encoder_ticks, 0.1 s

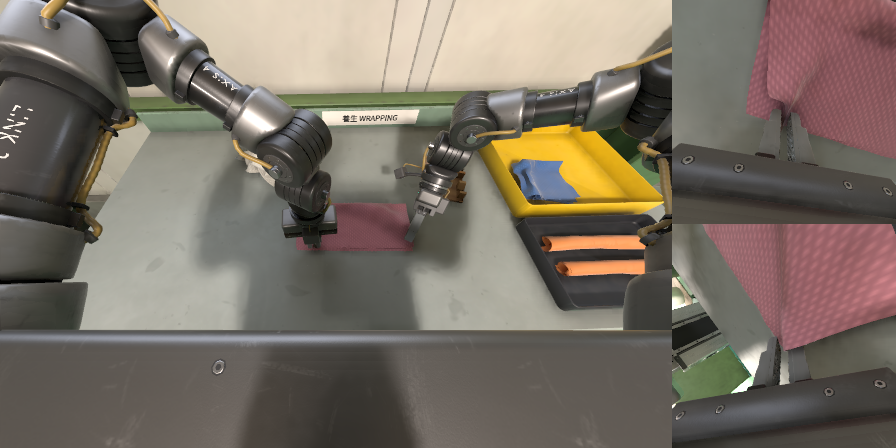R joints 102 31 -124 105 -53 43 -78, 392 -185 24, -57 30 -76, 68 -36 -64, 10. L joints 109 2 -117 124 -58 2 34, 375 54 20, 0 0 -100, 10 -99 0, 9. Torso joints 632. Base. Head 0 58. Camera 119 0 514, 53 0 -85, 0 -100 0
3212,2404,635,3240,1446,2536,1163,10,3291,2069,711,3460,1393,2069,2436,9,632,0,0,2048,2048,2707

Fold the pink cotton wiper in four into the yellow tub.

3213,2405,633,3240,1444,2539,1160,17,3290,2076,708,3466,1393,2064,2433,26,632,0,0,2048,2048,2707
